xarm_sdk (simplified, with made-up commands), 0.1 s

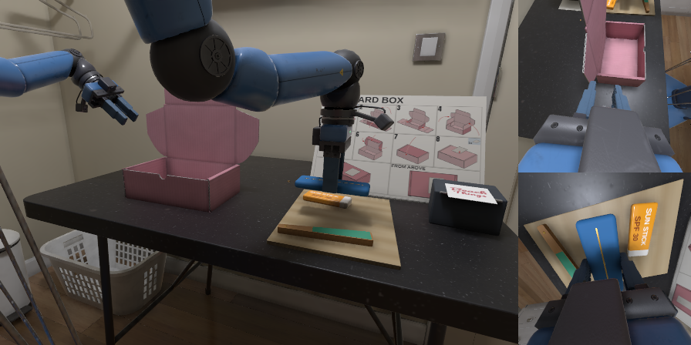R 483 -410 84, 1 0 -100, 100 -4 1, 55. L 527 179 194, 11 -74 -66, -99 0 -16, 32. Base. Camera -118 -476 259, 90 35 -26, 36 -93 1
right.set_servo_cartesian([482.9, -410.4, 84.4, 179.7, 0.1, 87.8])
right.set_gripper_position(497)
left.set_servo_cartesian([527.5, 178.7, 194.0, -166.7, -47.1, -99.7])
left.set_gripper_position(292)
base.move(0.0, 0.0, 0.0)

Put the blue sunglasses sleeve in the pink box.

right.set_servo_cartesian([483.7, -357.6, 98.8, 179.9, -0.2, 88.8])
right.set_gripper_position(444)
left.set_servo_cartesian([527.6, 179.0, 194.0, -166.7, -47.1, -99.7])
base.move(0.0, 0.1, 0.0)
